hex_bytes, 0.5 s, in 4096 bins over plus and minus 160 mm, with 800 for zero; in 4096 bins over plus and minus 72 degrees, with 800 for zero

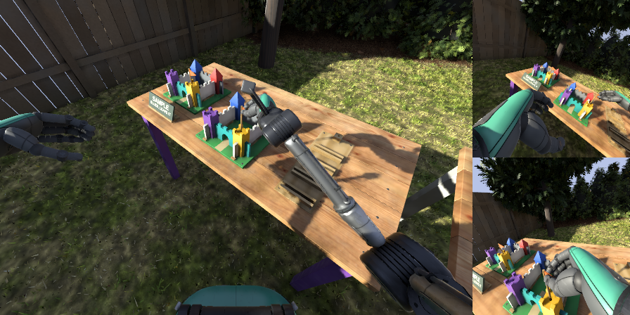R 28 340 471, -56 65 51, 53 -19 83, 0, tips 18 45 122, 22 57 122, 4 53 120, -12 67 122, -28 69 110. L -328 271 271, 81 57 15, 17 2 -98, 63, tips 15 -8 125, 21 -86 126, 5 -85 125, -13 -86 122, -28 -88 109. Base. Head 0 41. Camera 550, 0 77 64, 100 0 0

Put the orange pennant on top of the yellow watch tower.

7DC7F381E8047FE803FFF800800800800800800800800800800800800800800800800800800800800800598800800800800800800800800800800800800800800800800800800800800
